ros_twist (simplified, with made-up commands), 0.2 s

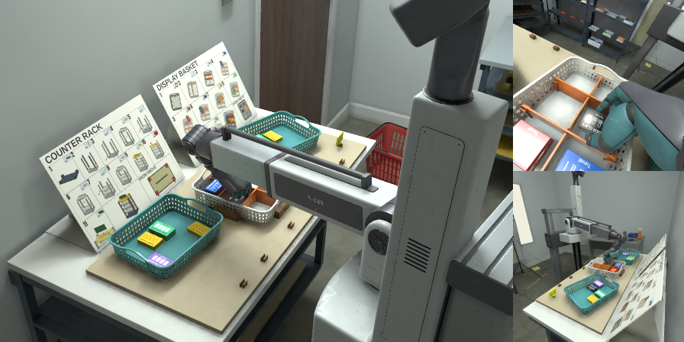R 649 -160 62, 21 -29 -93, -96 -24 -14, 20, tips 14 19 122, 15 75 123, 7 33 74, -7 28 67, -17 31 59. Base. Camera -341 934 1139, 53 -63 -56, -76 -65 1

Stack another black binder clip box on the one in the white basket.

twist: {linear: {x: -0.002, y: 0.001, z: 0.004}, angular: {x: 0.00, y: 0.00, z: 0.00}}
gripper: {position: 0.020}
thumb: {thumb_x: 0.000, thumb_y: 0.000, thumb_z: 0.000}
index: {index_x: 0.000, index_y: 0.000, index_z: 0.000}
middle: {middle_x: 0.000, middle_y: 0.000, middle_z: 0.000}
ring: {ring_x: -0.005, ring_y: 0.002, ring_z: 0.007}
little: {little_x: -0.001, little_y: 0.000, little_z: 0.008}
cmd_vel: {linear: {x: 0.000, y: 0.000}, angular: {z: 0.00}}
